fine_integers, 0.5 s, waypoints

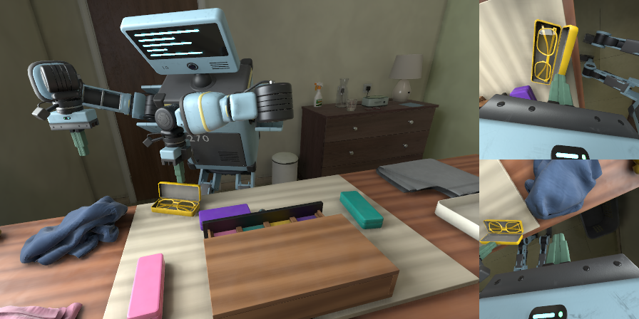R 461 -278 1037, 0 0 -100, 20 -98 0, 0. L 373 -24 913, 0 0 -100, -100 5 0, 0. Base. Camera 1032 321 1277, -90 -19 -39, -19 98 -5
46074,-27816,103726,31232,3228,-74,0,37278,-2438,91256,21637,-22756,24,0,0,0,0

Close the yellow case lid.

46095,-27798,103727,31229,3228,-78,31,36478,-2592,91170,21624,-22730,-16,0,8,23,2
